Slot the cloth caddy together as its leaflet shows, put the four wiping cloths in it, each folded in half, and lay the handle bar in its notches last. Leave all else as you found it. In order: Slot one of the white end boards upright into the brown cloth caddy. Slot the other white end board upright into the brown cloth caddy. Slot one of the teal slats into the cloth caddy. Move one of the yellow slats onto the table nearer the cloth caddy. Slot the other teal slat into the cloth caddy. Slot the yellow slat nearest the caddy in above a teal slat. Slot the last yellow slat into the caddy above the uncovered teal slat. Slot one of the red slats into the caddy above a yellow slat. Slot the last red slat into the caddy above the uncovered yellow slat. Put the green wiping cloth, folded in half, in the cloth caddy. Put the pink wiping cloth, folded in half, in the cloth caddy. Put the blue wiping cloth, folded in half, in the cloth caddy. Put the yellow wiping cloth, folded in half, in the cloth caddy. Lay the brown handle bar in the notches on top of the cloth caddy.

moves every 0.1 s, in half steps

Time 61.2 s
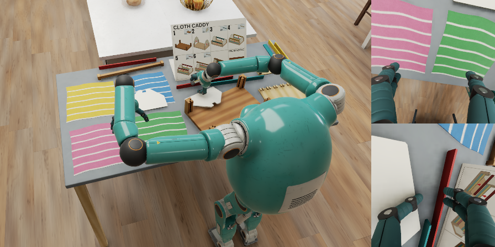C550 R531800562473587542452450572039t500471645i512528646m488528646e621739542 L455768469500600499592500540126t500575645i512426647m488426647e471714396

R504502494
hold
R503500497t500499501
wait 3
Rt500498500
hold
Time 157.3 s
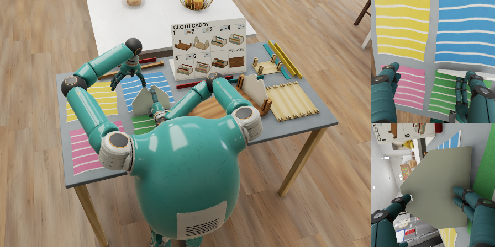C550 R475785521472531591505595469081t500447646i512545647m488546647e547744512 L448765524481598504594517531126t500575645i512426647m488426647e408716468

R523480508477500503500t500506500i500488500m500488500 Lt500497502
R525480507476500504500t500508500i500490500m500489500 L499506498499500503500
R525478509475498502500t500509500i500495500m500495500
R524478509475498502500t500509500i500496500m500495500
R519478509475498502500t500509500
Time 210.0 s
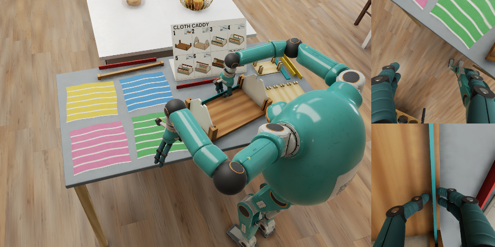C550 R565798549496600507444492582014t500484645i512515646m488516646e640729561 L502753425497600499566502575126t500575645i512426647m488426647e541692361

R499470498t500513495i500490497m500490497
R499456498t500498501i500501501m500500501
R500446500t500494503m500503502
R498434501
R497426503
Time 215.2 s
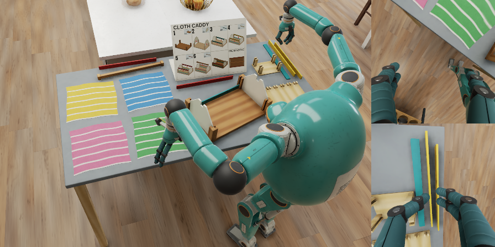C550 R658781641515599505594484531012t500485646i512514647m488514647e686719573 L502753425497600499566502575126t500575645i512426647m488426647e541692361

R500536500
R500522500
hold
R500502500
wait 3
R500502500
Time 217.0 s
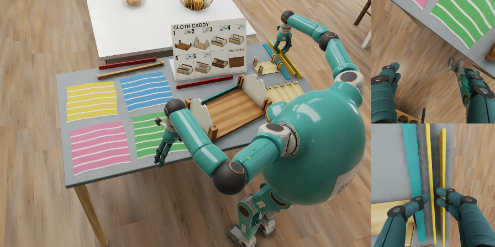C550 R659796640513599502594486530012t500485646i512514647m488514647e686727573 L502753425497600499566502575126t500575645i512426647m488426647e541692361

R500510500
R500506500
R500504500
R500502500
hold
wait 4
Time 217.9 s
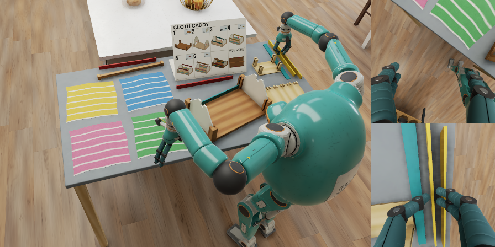C550 R659797640513599503594486530012t500485646i512514647m488514647e686728573 L502753425497600499566502575126t500575645i512426647m488426647e541692361

R502500499
hold
hold
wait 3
R500504500
R499506498
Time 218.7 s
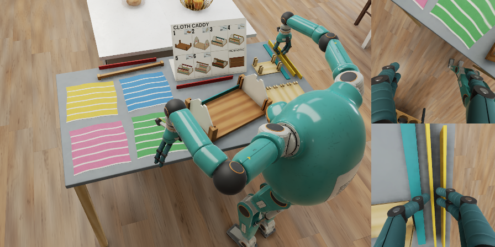C550 R659798640513599503594486530012t500485646i512514647m488514647e686728573 L502753425497600499566502575126t500575645i512426647m488426647e541692361

R497508499
R498510501
R500512500
R500510500
R500508500
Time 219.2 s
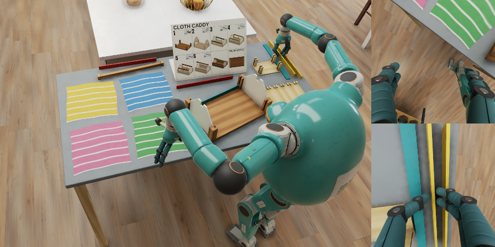C550 R659801640513599502594486530012t500485646i512514647m488514647e686730573 L502753425497600499566502575126t500575645i512426647m488426647e541692361

R500506500
R500504500
hold
hold
hold
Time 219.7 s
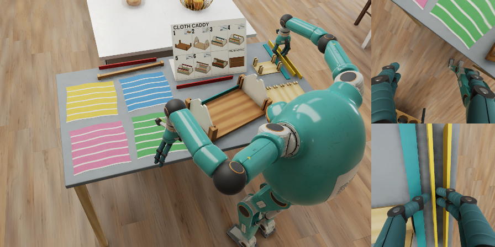C550 R659801640513599503594486530012t500485646i512514647m488514647e685730573 L502753425497600499566502575126t500575645i512426647m488426647e541692361

hold
R503500501t500505500i500495500m500495500
hold
R503500501t500505500i500495500m500494500
R503500501t500505500i500495500m500494500
Rt500501499i500499499m500499499
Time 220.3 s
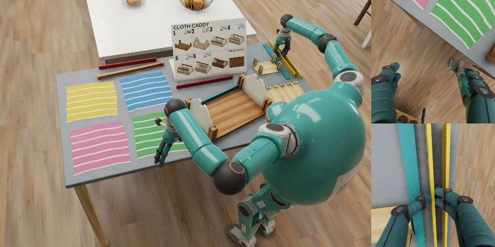C550 R659801640513599503594486530003t500489646i512509647m488509648e686730573 L502753425497600499566502575126t500575645i512426647m488426647e541692361

Rt500507496i500495497m500495497
Rt500513493i500491495m500491495
Rt500517492i500488495m500488495
Rt500515493m500488495
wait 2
R500498500
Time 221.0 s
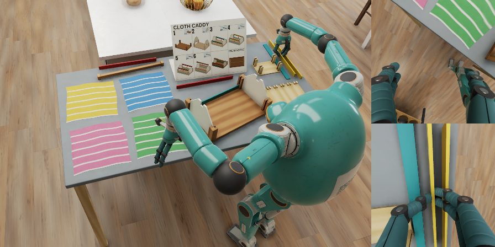C550 R659801640513599503594486530001t500491645i512508646m488508646e686730573 L502753425497600499566502575126t500575645i512426647m488426647e541692361

R500494500
R500484500
R500472500e507478501
R501464497501498502500e512472502
R502460495e517474499
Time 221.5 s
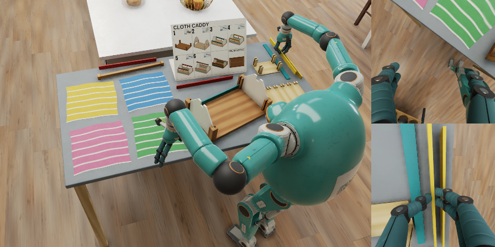C550 R659796640513599503594487531001t500491645i512508646m488508646e687727573 L502753425497600499566502575126t500575645i512426647m488426647e541692361

R503448488499496503500e530472498
R504446479497492503500e540470496
R502444475498488505500
R500450470498484505500
R493470459497478503500
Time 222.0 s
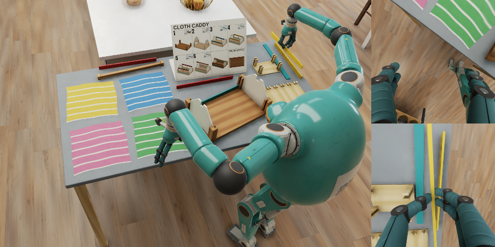C550 R660782634509600503591490539001t500491645i512508646m488508646e698718571 L502753425497600499566502575126t500575645i512426647m488426647e541692361

R488486451498472501500
R488494446498470501500
R488496446498468501500
R485498445500468500500 L500500500
R485498445500468500500
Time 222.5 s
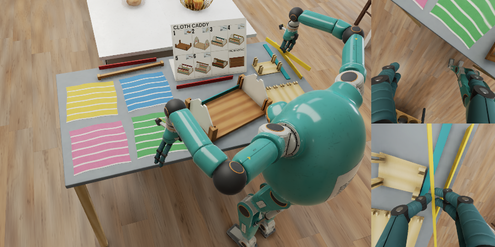C550 R657779622508600505578491562001t500491645i512508646m488508646e709715568 L502753425497600499566502575126t500575645i512426647m488426647e541692361

R485496445498468501500
R483498446498468501500
R482500453498468501500
R478500459498468501500
R474500465500468500500e500492500
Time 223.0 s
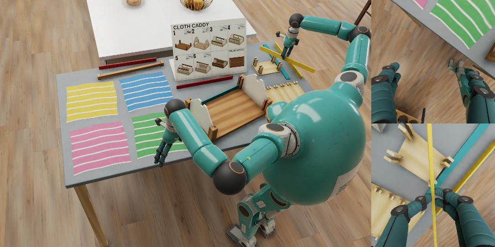C550 R652778606505600507553492584001t500491645i512508646m488508646e715713566 L502753425497600499566502575126t500575645i512426647m488426647e541692361

R470502471500468500500
R469502474498468501500
R469500474499468503500
R469502474500468500500
R469502474500468500500
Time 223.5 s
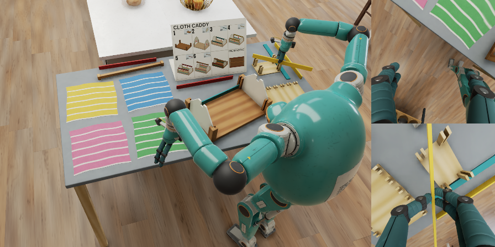C550 R644779599502600508525492596001t500491645i512508646m488508646e713713567 L502753425497600499566502575126t500575645i512426647m488426647e541692362

R467502473500470500500
R463504475500470500500
R455506476498470501500
R446508475499472503500
R438510477501474502500
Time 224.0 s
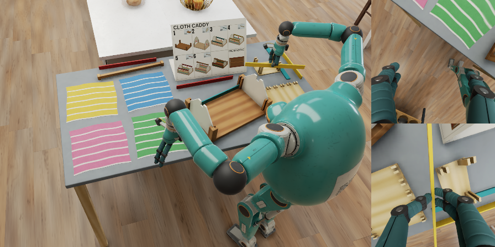C550 R634780592500600508499492600001t500491645i512508646m488508646e706716569 L502753425497600499566502575126t500575645i512426647m488426647e541692362

R435510476500476500500e447508514
R436512478500476500500
R437514479501480502500
R439526480500486500500
R441528484500492500500
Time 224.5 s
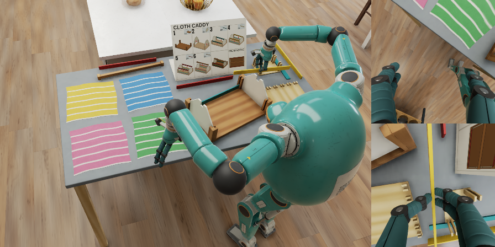C550 R615785585497600508477492597001t500491645i512508646m488508646e691720572 L502753425497600499566502575126t500575645i512426647m488426647e541692361

R446532486
R456534489
R473534494
R488530497
R497520499
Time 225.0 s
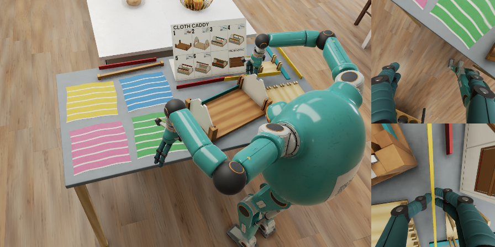C550 R605793582497600507476492597001t500491645i512508646m488508646e681726573 L502753425497600499566502575126t500575645i512426647m488426647e541692361

R500510500
hold
hold
hold
R500500500500498500500
R500502500
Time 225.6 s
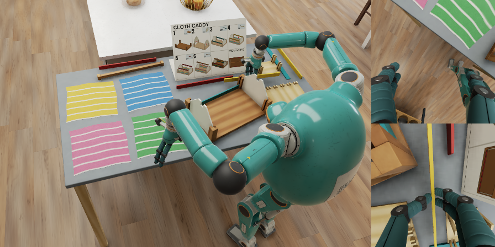C550 R605795582497600507475492597001t500491645i512508646m488508646e681726573 L502753425497600499566502575126t500575645i512426647m488426647e541692361

R500506500502500499500
R500508500
R500510500
R501510502499498498500
R501510502501498497500
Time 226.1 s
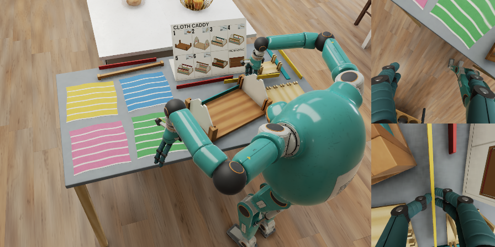C550 R605797582498600508475492596001t500491645i512508646m488508646e681727573 L502753425497600499566502575126t500575645i512426647m488426647e541692361

R498510501
R498510501
R500510500
R500510500
R500508500
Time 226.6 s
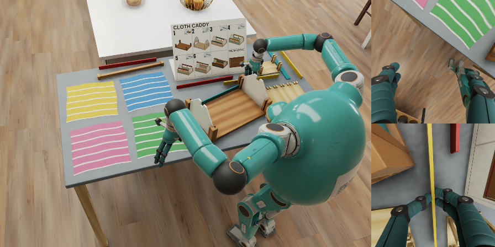C550 R604800582498600509474491596001t500491645i512508646m488508646e680729573 L502753425497600499566502575126t500575645i512426647m488426647e541692361

hold
R500504500
R500506500
R502506499
R500498500
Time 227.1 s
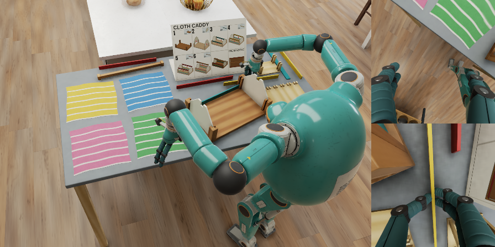C550 R604801583498600509474491596001t500491645i512508646m488508646e680729573 L502753425497600499566502575126t500575645i512426647m488426647e541692361

R500494500
hold
hold
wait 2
R500498500
hold
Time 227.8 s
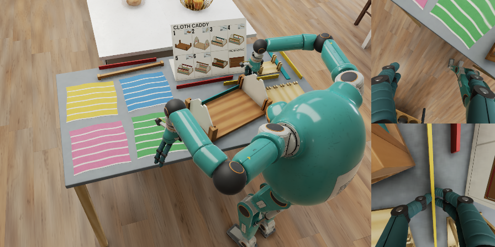C550 R604800582498600509474491596001t500491645i512508646m488508646e680729573 L502753425497600499566502575126t500575645i512426647m488426647e541692361

R500500500
R500502500
hold
R500502500
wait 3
Rt500507497i500494497m500494497
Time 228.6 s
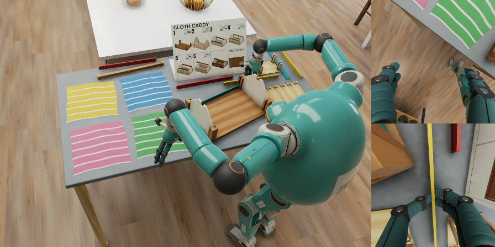C550 R604800582498600509474491596001t500491645i512508646m488508646e680729573 L502753425497600499566502575126t500575645i512426647m488426647e541692361

Rt500500501i500499500m500499500
Rt500499500i500502500m500502500
Rt500498499i500503500m500503500
Rt500497499i500504500m500504500
hold
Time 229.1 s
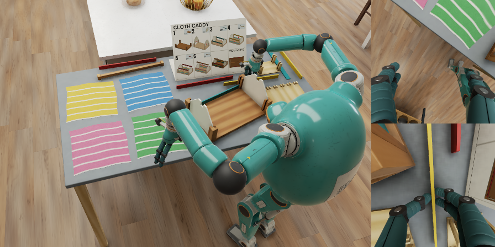C550 R604800582498600509474491596006t500488645i512511646m488511647e680729573 L502753425497600499566502575126t500575645i512426647m488426647e541692361

Ri500503500m500503500
Rt500498500
Rm500502500
Ri500501500
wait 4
R500498500
R500496500
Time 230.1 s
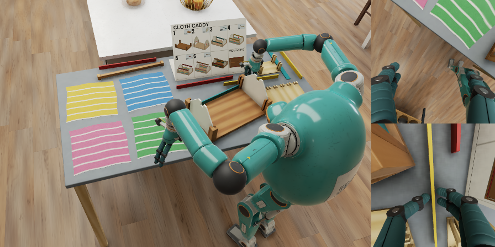C550 R604800582498600509474491596013t500485645i512515646m488515647e680729573 L502753425497600499566502575126t500575645i512426647m488426647e541692361

R500490500
R500484500
R501472502
R504462505499504498500
R509450507502508499500
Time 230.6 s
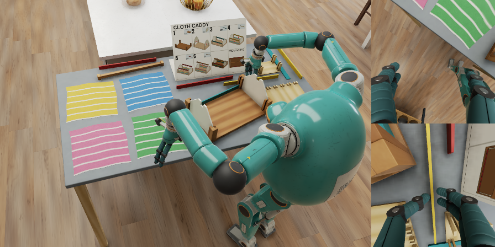C550 R605794583499600509475491597013t500484645i512515646m488515647e680726573 L502753425497600499566502575126t500575645i512426647m488426647e541692361

R516442511502512499500
R516434513500514500500
R516432513500514500500
R516440513499514498500
R513452510499512498500
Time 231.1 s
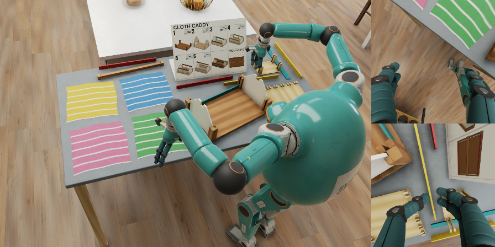C550 R609779586500600510486491599013t500484645i512515646m488515647e684718573 L502753425497600499566502575126t500575645i512426647m488426647e541692361

R509470505500508500500
R503486503
R503496501
hold
R500500500
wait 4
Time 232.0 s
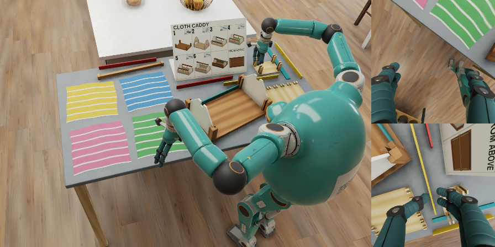C550 R611773587501600509491491599013t500484645i512515646m488515647e685716573 L502753425497600499566502575126t500575645i512426647m488426647e541692361

R498502501
hold
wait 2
Rt500496502i500503501m500503501
Rt500482505i500517504m500517504
Rt500466506i500533505m500535505
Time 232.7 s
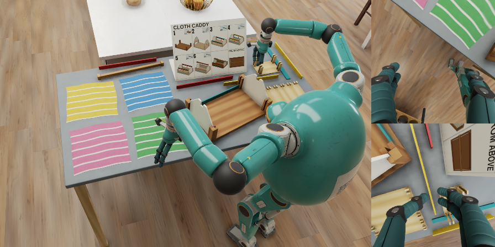C550 R610773587501600509491491599017t500482646i512516647m488517647e685716573 L502753425497600499566502575126t500575645i512426647m488426647e541692361

Rt500452500i500547501m500548500
Rt500458496i500539497m500539497
Rt500475495i500528495m500527495
Rt500487496m500513496
Ri500507498
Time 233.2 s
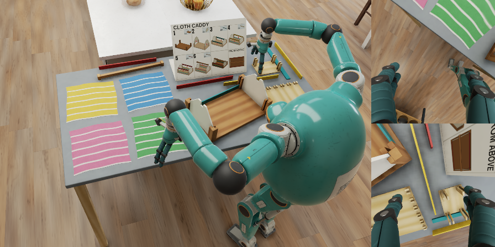C550 R610773587501600509491491599126t500427647i512571648m488572648e685716573 L502753425497600499566502575126t500575645i512426647m488426647e541692361

hold
R501500502t500508499i500493499m500493499
R503500503500502500500t500513500i500489500m500488500
R508500508500506500500i500490500m500489500
R513500514500512500500t500509500i500490500m500489500
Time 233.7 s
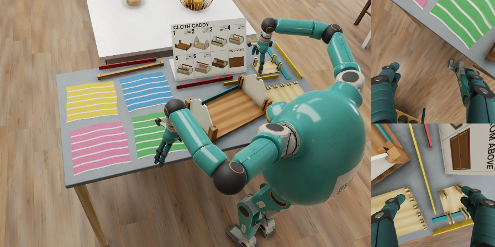C550 R611773588501600509493491599109t500436646i512563647m488562647e685716573 L502753425497600499566502575126t500575645i512426647m488426647e541692361

R520502522500518500500t500507500i500490500m500489500e513492499
R527504527498522501500t500506500i500490500m500489500
R529504531498526501500t500506500i500490500m500489500
R530502533498526501500t500506500i500490499m500489496
R531502532498526501500t500507499i500490495m500488491
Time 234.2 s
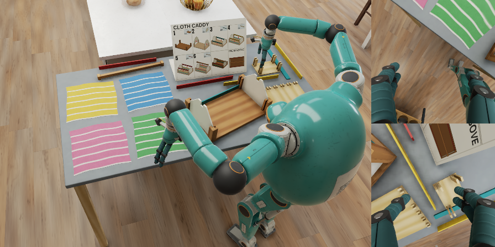C550 R618774596503600508514492599084t500446646i512548647m488546646e690716572 L502753425497600499566502575126t500575645i512426647m488426647e541692361

R531504532498526501500t500508499i500489490m500487485
R530504533500526500500t500509497i500487485m500488488
R530502533500526500500t500509494i500489488m500489492
R530502533498526501500t500509491i500490493m500497497
R531504532498526501500t500512487i500497498m500496499
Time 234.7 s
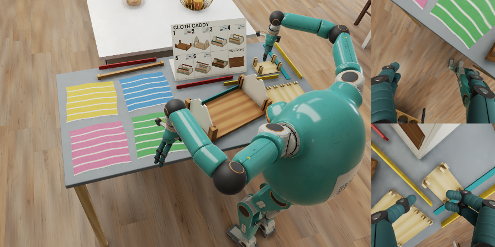C550 R626775605504600505538494592051t500460640i512529631m488528631e694716572 L502753425497600499566502575126t500575645i512426647m488426647e541692361

R531504532498526501500t500511490i500496500
R530502533498524501500t500508494
R528504534500524500500t500506498
R525506533500526500500t500496504i500498499m500498500
R525508533498526501500t500494502i500499499m500499500
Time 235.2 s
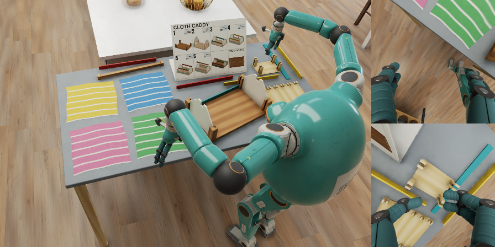C550 R634776614504600503560495580037t500471631i512525631m488525630e695717572 L502753425497600499566502575126t500575645i512426647m488426647e541692361

R523508534498526501500t500503499m500501500
R521508534500526500500t500506497m500501500
R521508534500526500500
R523510534498526501500t500502499e487500501
R523510534498526501500i500500501e486500502
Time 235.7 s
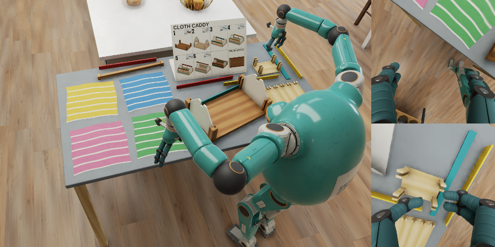C550 R640779623504600500578497563034t500474629i512525630m488526630e693719572 L502753425497600499566502575126t500575645i512426647m488426647e541692361

R521506534500526500500
R523510534500526500500
R524508535500524500500
R523508534500524500500
R522510532500524500500
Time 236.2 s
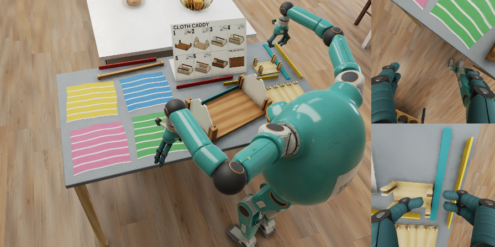C550 R646781632504600498590498544034t500474629i512525631m488526630e688720573 L502753425497600499566502575126t500575645i512426647m488426647e541692361

R521512533498524501500
R516518526500520500500
R509526516500512500500
R507534506
R503540501
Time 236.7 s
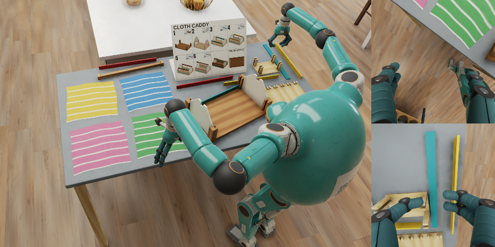C550 R650786638503600496596498528034t500474629i512525631m488526630e681725573 L502753425497600499566502575126t500575645i512426647m488426647e541692361

R502538499
R502534499
R500522500
R500512500
hold
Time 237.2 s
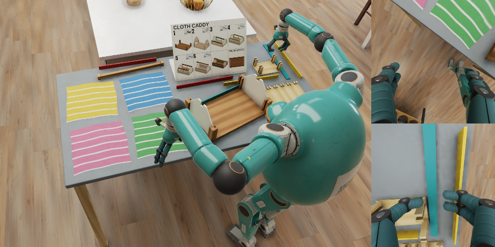C550 R651795638503600496596498528034t500474629i512525631m488526630e681728573 L502753425497600499566502575126t500575645i512426647m488426647e541692361

hold
hold
hold
hold
R500500500
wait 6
R500502500
hold
R501504497502502499500
R500508496503502501500
